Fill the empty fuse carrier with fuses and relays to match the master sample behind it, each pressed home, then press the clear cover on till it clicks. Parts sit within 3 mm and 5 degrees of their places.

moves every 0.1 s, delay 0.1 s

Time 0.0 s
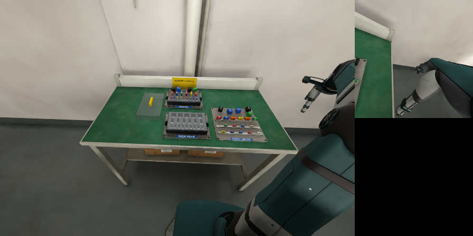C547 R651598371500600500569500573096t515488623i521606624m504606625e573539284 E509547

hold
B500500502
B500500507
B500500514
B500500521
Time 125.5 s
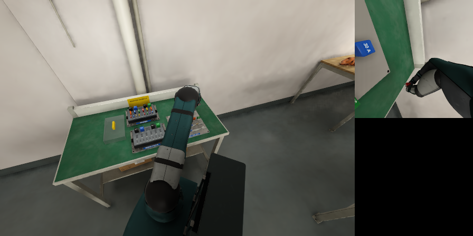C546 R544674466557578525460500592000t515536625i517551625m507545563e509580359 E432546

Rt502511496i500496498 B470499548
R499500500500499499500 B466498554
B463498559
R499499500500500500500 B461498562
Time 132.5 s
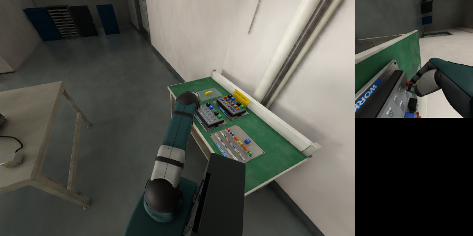C546 R546684469559575531461492592000t516537625i517552626m507545563e510588362 E432546

hold
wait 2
R501502498t503518493i502490495m500500501
R501502496t504525490i503483492
R501503497t504524490i503481491
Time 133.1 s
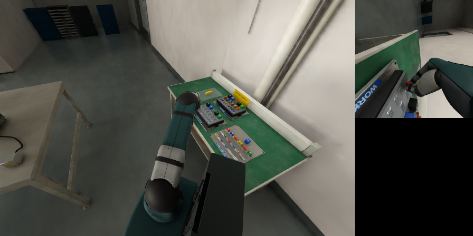C546 R546684468559575531461492592000t516539624i517554626m507545563e510587362 E432546

R500504498500500500500i504478490
R501505498t504521491i504477490m500500499
R501506498
R501506498
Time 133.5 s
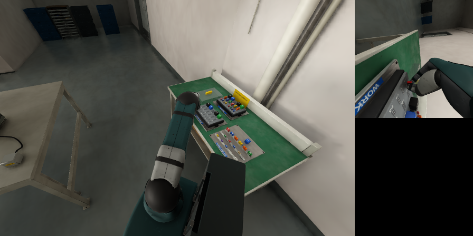C546 R546685468559574532461492592000t515541623i516555626m507545563e510588362 E432546

hold
hold
hold
hold
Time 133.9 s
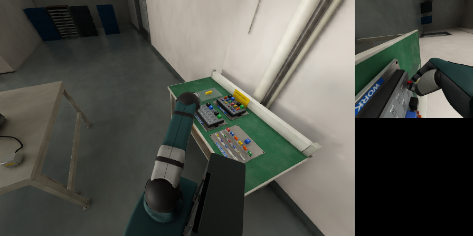C546 R546685468559574532461491592000t515541623i517555626m507545563e510588362 E432546

R500507497t505521491i504474488
R500509496t505522490i504473487
R501510496i504474488
R501511496
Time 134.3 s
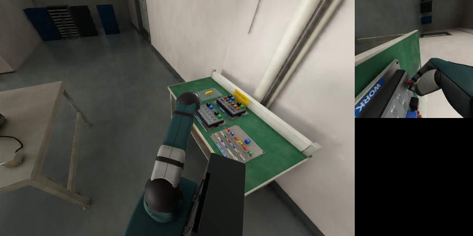C546 R546685467559574532461491592000t514541623i516555626m507545563e511588362 E432546

R501512496
R501512496
R502511496
hold
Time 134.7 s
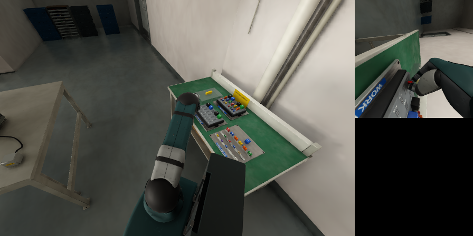C546 R546686467559574533461491592000t514542623i516556627m507545563e511589362 E432546

hold
Rt506520491
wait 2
R501505498t503510496i502486495
R500500500t500501500i500499500
R500499500t500498500i500502500
